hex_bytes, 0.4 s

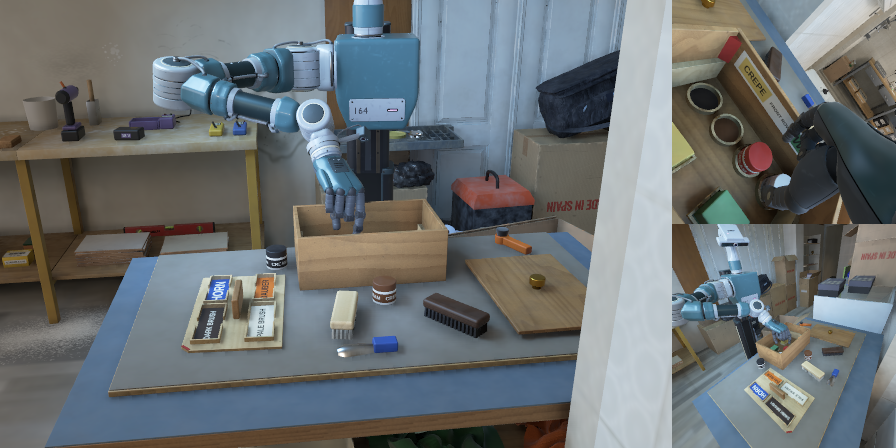R 12 451 1135, -4 99 -13, 49 -10 -87, 39, tips 15 10 124, 15 83 126, 6 45 68, -10 41 59, -22 41 53. Base. Camera 557, -1 36 93, 100 2 0

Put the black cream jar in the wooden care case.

4BC59D5BF81CA2EBC998C8008008008008008008007F482F8017FD82C8067F2834800800800
